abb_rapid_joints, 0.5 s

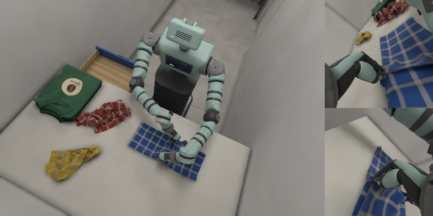R joints 93 9 -50 61 93 -79 12, 573 175 857, 0 0 -100, 28 96 0, 0, tips 13 42 101, 18 46 104, 4 31 100. L joints 86 37 -30 46 112 -97 -20, 709 165 870, 0 0 -100, -38 92 -1, 0, tips 14 -29 105, 18 -41 105, 3 -39 105. Torso joints 134. Base. Camera 935 153 1898, -44 -11 -89, -42 90 10
T_ROB_R: MoveAbsJ [93.4,9.4,-49.7,61.2,92.9,-78.9,11.7], vmax, fine, tool0;
T_ROB_R: g_MoveTo 0.0;
T_ROB_R: Set_thumb [12.8,41.9,100.8];
T_ROB_R: Set_index [17.8,46.1,104.1];
T_ROB_R: Set_middle [4.4,30.7,100.1];
T_ROB_L: MoveAbsJ [85.7,36.5,-29.9,46.3,111.5,-96.9,-20.2], vmax, fine, tool0;
T_ROB_L: g_MoveTo 0.0;
T_ROB_L: Set_thumb [13.6,-29.0,104.6];
T_ROB_L: Set_index [17.7,-41.2,105.2];
T_ROB_L: Set_middle [3.2,-38.6,105.3];
Set_torso [133.6];
Set_base [0.0,0.0,0.0];

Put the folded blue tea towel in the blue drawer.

T_ROB_R: MoveAbsJ [93.3,9.0,-49.6,60.3,93.3,-79.0,10.3], vmax, fine, tool0;
T_ROB_R: g_MoveTo 0.3;
T_ROB_R: Set_thumb [16.8,60.4,89.8];
T_ROB_R: Set_index [16.3,29.6,95.6];
T_ROB_R: Set_middle [3.9,32.2,100.1];
T_ROB_L: MoveAbsJ [85.6,36.4,-29.8,46.0,111.4,-96.7,-20.6], vmax, fine, tool0;
T_ROB_L: Set_thumb [18.6,-66.7,82.6];
T_ROB_L: Set_index [14.6,-16.0,90.1];
T_ROB_L: Set_middle [5.2,-25.6,96.9];
